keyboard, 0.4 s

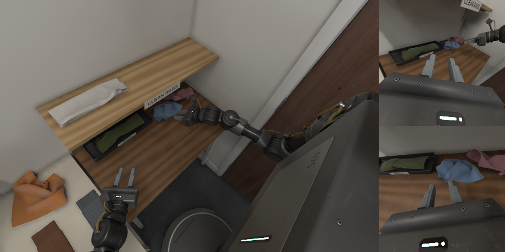R 40 746 577, -69 60 41, 50 -2 87, 32. L -147 676 236, 1 21 98, 100 0 -1, 32. Camera 868, 11 82 56, 99 -13 0

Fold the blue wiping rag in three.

R> d30 f16 w26 k2 e2
